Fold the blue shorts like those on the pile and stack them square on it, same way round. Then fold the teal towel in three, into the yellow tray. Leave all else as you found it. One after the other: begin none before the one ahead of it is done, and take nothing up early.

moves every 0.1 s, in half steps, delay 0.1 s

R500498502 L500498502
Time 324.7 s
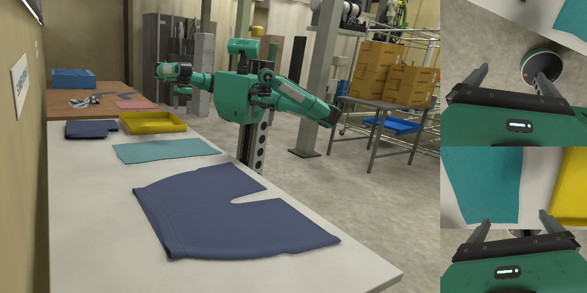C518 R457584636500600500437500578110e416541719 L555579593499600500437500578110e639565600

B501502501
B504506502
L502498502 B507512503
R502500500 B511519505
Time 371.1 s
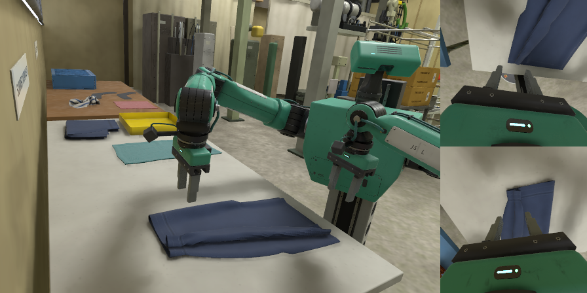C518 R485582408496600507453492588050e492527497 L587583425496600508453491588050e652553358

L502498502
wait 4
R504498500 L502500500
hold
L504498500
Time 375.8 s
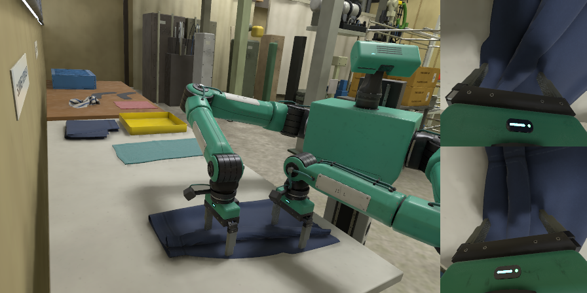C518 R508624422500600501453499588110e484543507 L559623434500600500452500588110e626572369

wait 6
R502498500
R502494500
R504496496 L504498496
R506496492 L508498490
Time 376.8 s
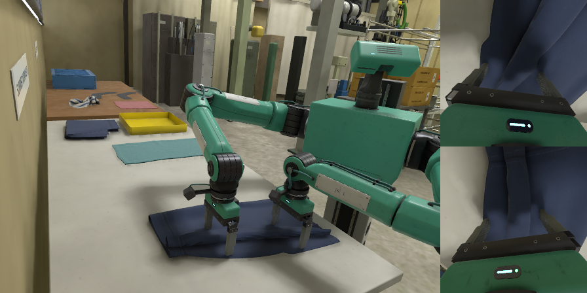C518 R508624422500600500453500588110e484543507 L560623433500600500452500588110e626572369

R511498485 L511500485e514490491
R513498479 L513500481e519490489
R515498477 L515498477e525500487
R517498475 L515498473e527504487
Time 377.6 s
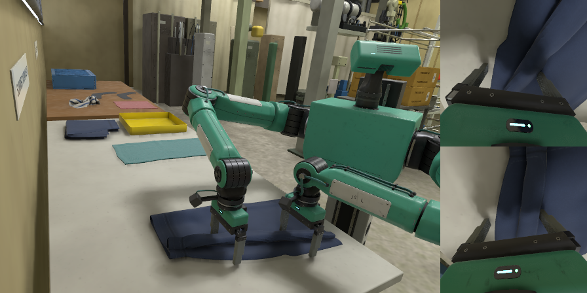C518 R513624412500600500453500588110e487543498 L565623423500600500452500588110e636571364

R515498477 L515500477
R515498479 L513500479
R511498483 L511498483
R507498488 L509498488
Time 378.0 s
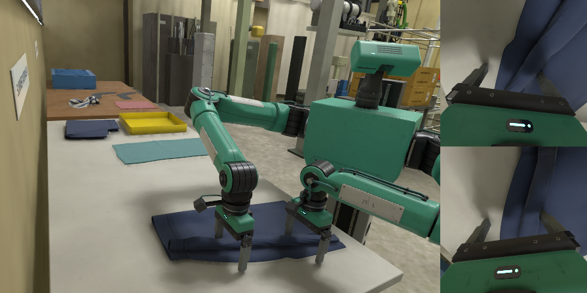C518 R516624407500600500453500588110e489544493 L567623419500600500452499588110e641571362

hold
L502500500
hold
hold
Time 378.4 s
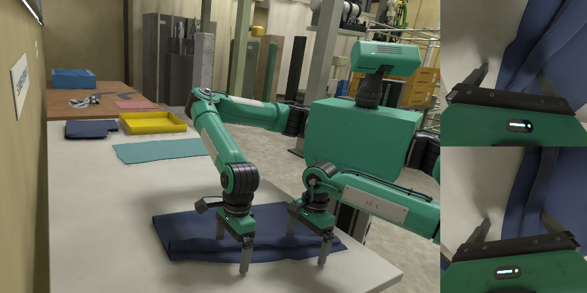C518 R516624407500600500453500588110e489544492 L568623418500600500452500588110e641571362

R502494502
R500488504
R498480508
R498474510
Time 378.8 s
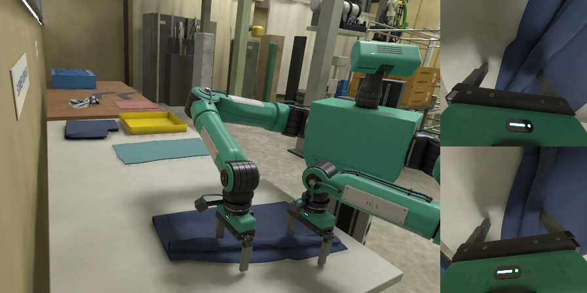C518 R516622407500600500453500588110e489543493 L568623418500600500452500588110e641571362

R495472514
R493474518500500500492
R491480528
R488484537500500500485
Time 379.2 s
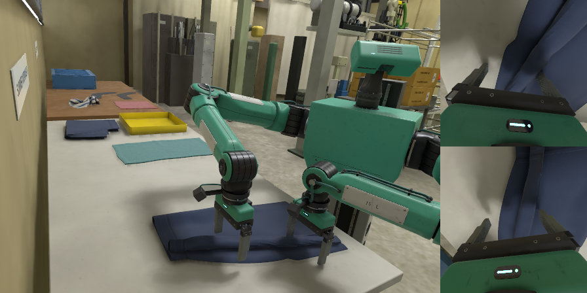C518 R514617411500600500453500588102e487540498 L568623418500600500452500588110e641571362

R488488549
R489490560500500500490
R491492568
R495492570502500500491e487490557
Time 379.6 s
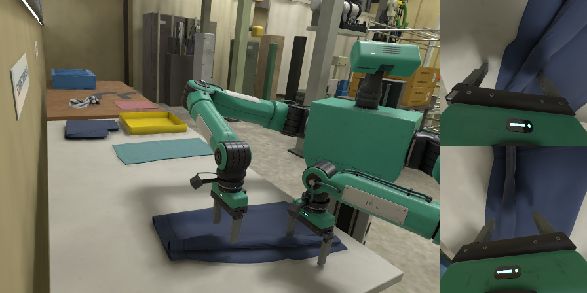C518 R511615423500600499453501588084e484539510 L568623418500600500452500588110e641571362

R499494566
R505494560500500500492
R514496551
R522498543500500500493
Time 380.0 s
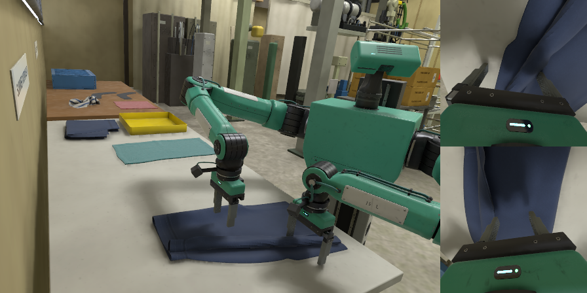C518 R512614436500600499453501588067e481538522 L568623418500600500452500588110e641571362

R534502538
R544502538502500500493
R552502541
R556504543500500500493e502494506
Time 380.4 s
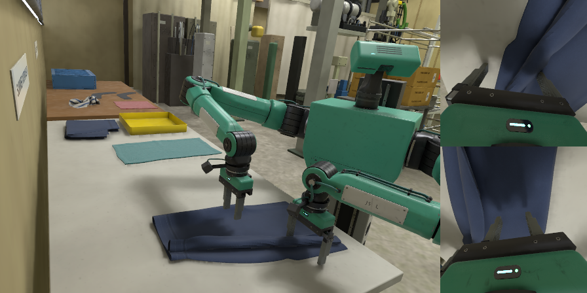C518 R520614445500600500453500588053e481538526 L568623418500600500452500588110e641571362

R556506541
R554508537500500500494
R545510528
R533512520
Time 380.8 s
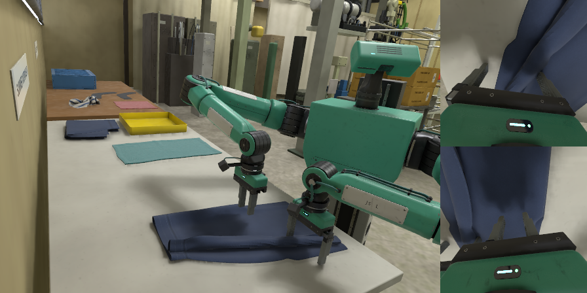C518 R531616452500600499453500588040e481538527 L568623418500600500452500588110e641571362

R523518513
R518524509
R512526505
R510524504
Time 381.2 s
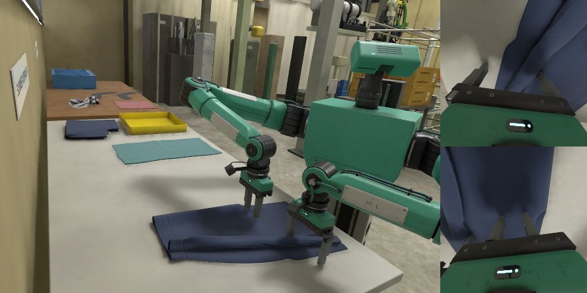C518 R535621454500600500453500588040e481540525 L568623418500600500452500588110e641571362

R506520504e500504490
R504514502
hold
hold
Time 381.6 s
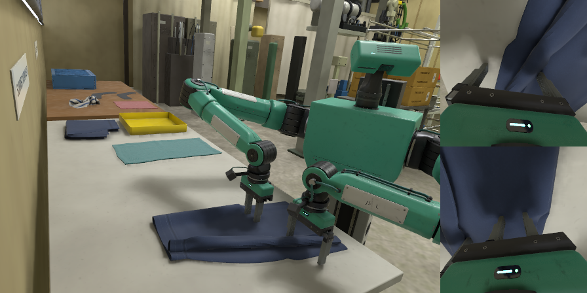C518 R535624455500600500453500588040e481540524 L568623418500600500452500588110e641571362

hold
L502498498
L504498494
L506500490
L509500488500500500496
L511500485
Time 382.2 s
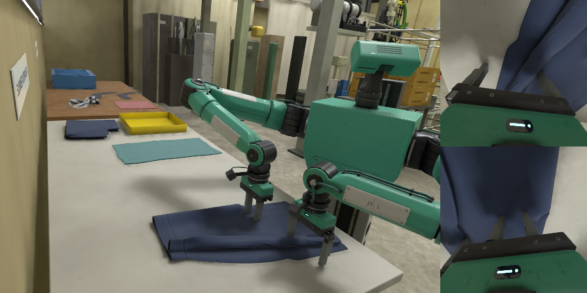C518 R535624455500600500453500588040e481540524 L568623417500600500452500588110e643571361

L513498481
L513498481498500500497
L513500481498500500495
L513500481
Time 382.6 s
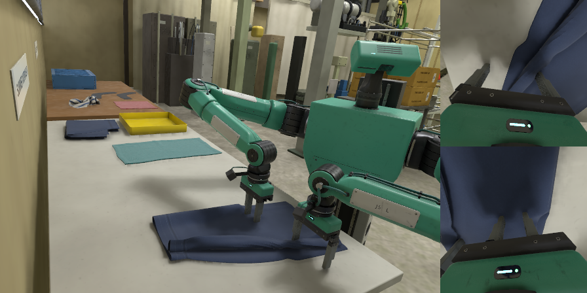C518 R535624455500600500453500588040e481540524 L571623413500600500452500588101e648571360

L513500479
L513500479
L513498479500500500495
L511498479
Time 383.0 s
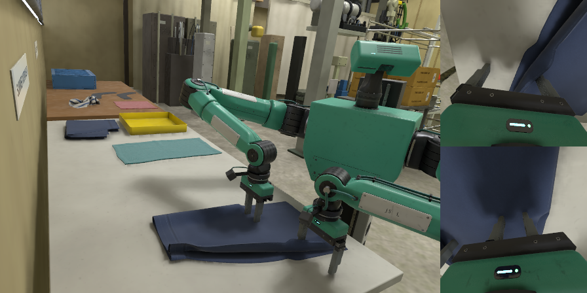C518 R535624455500600500453500588040e481540524 L573623408499600500453500588096e652571358

L511500479
L513500481
L513500481498500500496
L513500481
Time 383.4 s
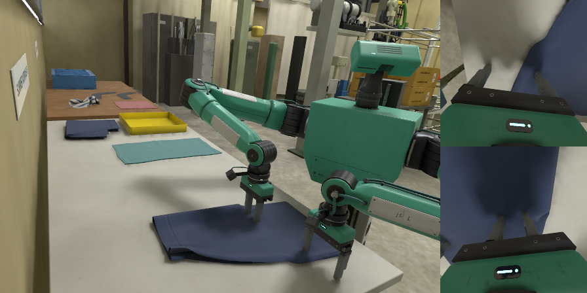C518 R535624455500600500453500588040e481540524 L576623404499600500452499588093e657571357

L511500481
L511498483
L509498486
L506500492
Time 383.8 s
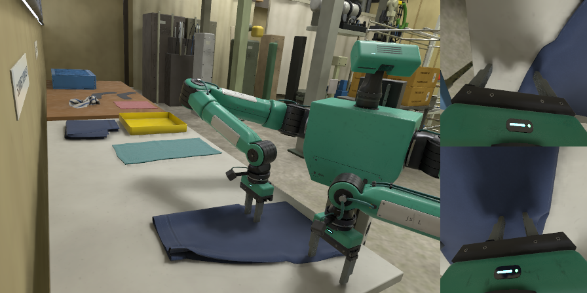C518 R536624455499600500453500588040e481540524 L578623400499600500452500588093e660570357

L504500494500500500497
hold
hold
hold
